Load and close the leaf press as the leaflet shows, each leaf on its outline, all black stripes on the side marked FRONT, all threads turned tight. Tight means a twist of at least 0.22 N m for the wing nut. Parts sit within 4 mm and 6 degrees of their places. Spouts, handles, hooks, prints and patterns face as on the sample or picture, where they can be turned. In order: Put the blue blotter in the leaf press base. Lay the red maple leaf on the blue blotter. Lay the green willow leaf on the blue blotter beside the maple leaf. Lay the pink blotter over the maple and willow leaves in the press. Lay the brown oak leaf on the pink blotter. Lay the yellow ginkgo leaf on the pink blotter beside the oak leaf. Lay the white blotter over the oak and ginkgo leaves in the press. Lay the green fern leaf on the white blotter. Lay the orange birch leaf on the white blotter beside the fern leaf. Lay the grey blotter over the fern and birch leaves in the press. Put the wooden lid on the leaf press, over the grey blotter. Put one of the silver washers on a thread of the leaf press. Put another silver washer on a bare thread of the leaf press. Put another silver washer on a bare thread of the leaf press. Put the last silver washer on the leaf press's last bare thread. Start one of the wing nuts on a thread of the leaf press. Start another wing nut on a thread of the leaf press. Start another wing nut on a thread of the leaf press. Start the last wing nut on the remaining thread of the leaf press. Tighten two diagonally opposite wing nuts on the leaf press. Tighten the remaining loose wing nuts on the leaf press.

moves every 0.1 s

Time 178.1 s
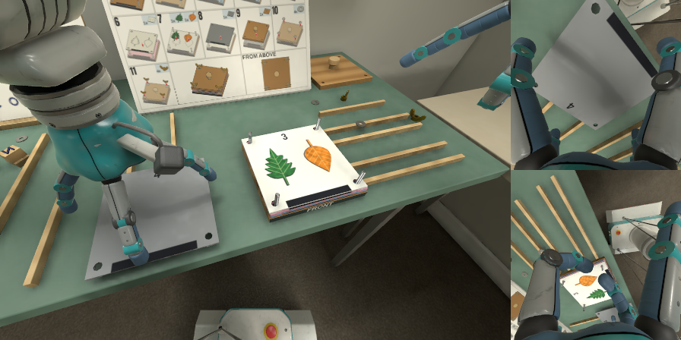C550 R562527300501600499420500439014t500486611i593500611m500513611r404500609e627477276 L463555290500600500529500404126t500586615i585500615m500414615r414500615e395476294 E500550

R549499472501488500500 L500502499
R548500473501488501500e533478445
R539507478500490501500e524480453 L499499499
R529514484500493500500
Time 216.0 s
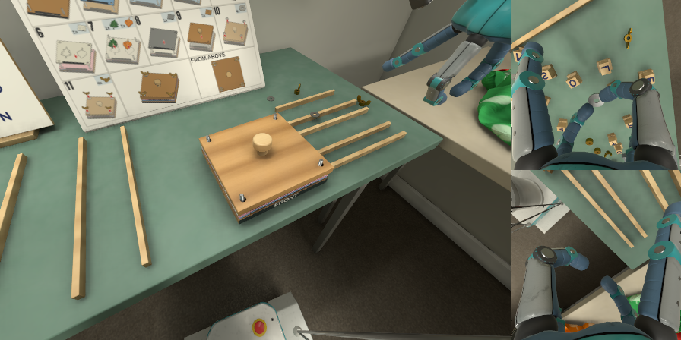C550 R560534315500600500588500547025t500480610i592500612m500518610r409500613e629466298 L377538258501600501573500432015t500515611i580500620m500487611r413500616e360450195 E480550

Ri502500498 L558500514500504499500
Ri502500498 L558499515500504499500
Rm500501500 L557499515501504499500
L558499514501505499500
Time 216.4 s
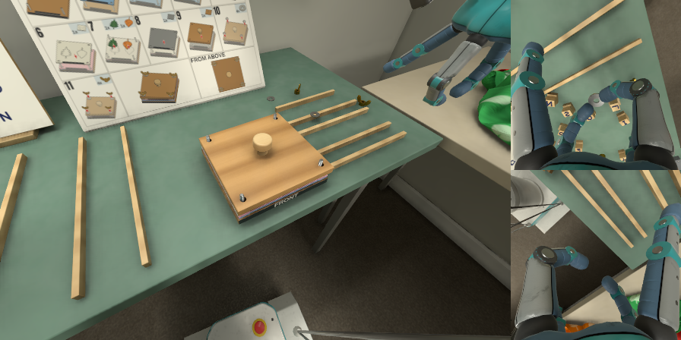C550 R560534315500600500588500547028t500479611i590500614m500520611r410500614e629466298 L401538264502600502568500427015t500515611i580500620m500487611r413500616e359456210 E480550

Ri504500497 L558499514500505499500e510517552
L557499515500504500500e516517556
L558499515501504500500e522518557
Ri503500497 L558499514501505499500e527517555
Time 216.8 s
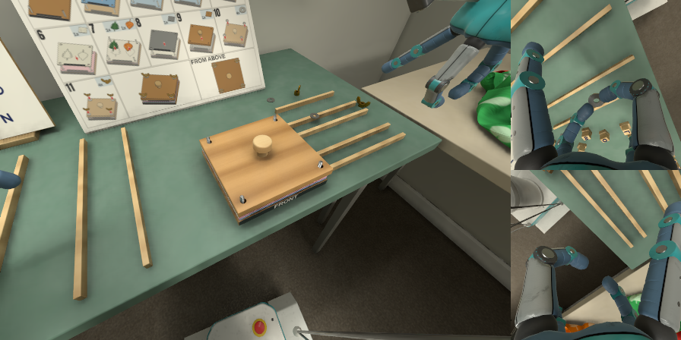C550 R560535315500600500588500547028t500479611i593500612m500521611r410500614e629466298 L426539271502600502563500422015t500515611i580500620m500487611r413500616e365464234 E480550

Ri503500497 L558499514500505499500
Ri503500497 L558498515500504499500
Ri502500498 L558499514501504499500
L558499514501505499500
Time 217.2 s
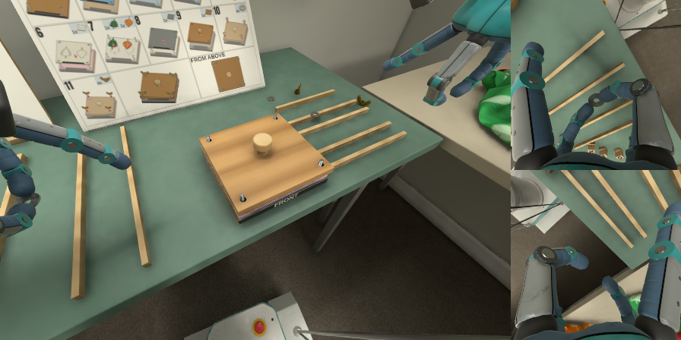C550 R560534315500600500588500547028t500479611i593500612m500521611r410500614e629466298 L451538277503600502558500418015t500515611i580500620m500487611r413500616e381470256 E480550

L557499514500505499500
Ri504500496 L557499514500505499500
L558499514501505499500
L557500514501504499500
